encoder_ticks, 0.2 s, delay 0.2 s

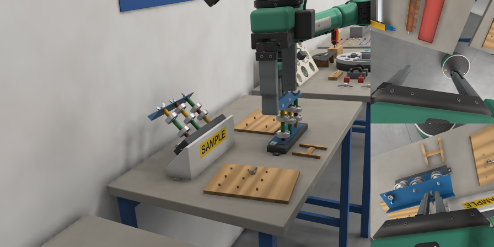R joints 97 52 -102 100 -87 82 -120, 596 -298 206, 0 1 -100, 22 98 1, 15. L joints 24 110 -6 103 113 -104 10, 392 579 453, 0 0 -100, 0 -100 0, 110. Torso joints 723. Base. Camera 264 1134 611, 43 -84 -32, -90 -43 -10
3151,2644,887,3186,1062,2986,679,15,2316,3305,1985,3218,3337,869,2166,110,723,0,0,2048

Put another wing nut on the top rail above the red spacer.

3154,2688,877,3172,1059,2985,329,0,2316,3305,1985,3218,3336,870,2167,110,724,0,0,2048
